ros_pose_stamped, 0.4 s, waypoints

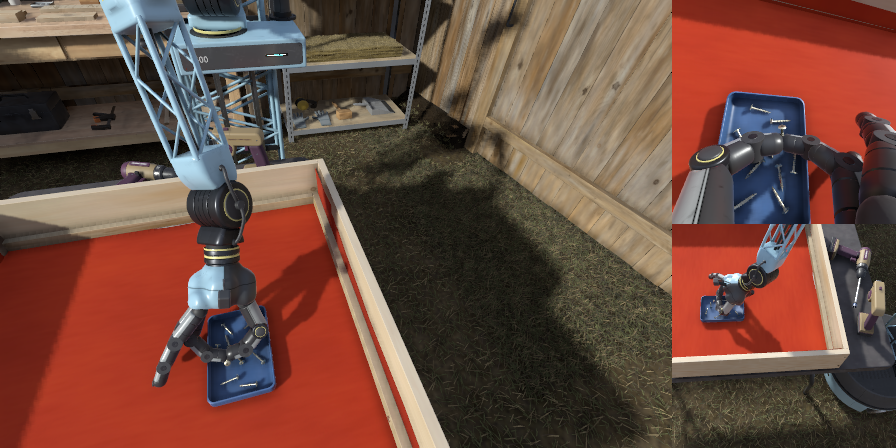R 887 -72 748, 61 -14 -78, -3 -99 16, 0, tips 0 -12 158, 30 100 173, 0 5 160, -30 100 174. Camera 1181 38 1337, -69 21 -70, 26 96 2
pose: {position: {x: 0.8869, y: -0.0724, z: 0.7477}, orientation: {x: 0.942, y: 0.012, z: 0.324, w: 0.081}}
gripper: {position: 0.0000}
thumb: {thumb_x: 0.0000, thumb_y: -0.0120, thumb_z: 0.1578}
index: {index_x: 0.0303, index_y: 0.1005, index_z: 0.1734}
middle: {middle_x: 0.0000, middle_y: 0.0050, middle_z: 0.1602}
ring: {ring_x: -0.0303, ring_y: 0.1003, ring_z: 0.1737}

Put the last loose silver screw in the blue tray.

pose: {position: {x: 0.8892, y: -0.0721, z: 0.7392}, orientation: {x: 0.942, y: 0.012, z: 0.325, w: 0.081}}
thumb: {thumb_x: 0.0000, thumb_y: -0.0130, thumb_z: 0.1578}
index: {index_x: 0.0303, index_y: 0.1001, index_z: 0.1736}
middle: {middle_x: 0.0000, middle_y: 0.0060, middle_z: 0.1602}
ring: {ring_x: -0.0303, ring_y: 0.0999, ring_z: 0.1739}
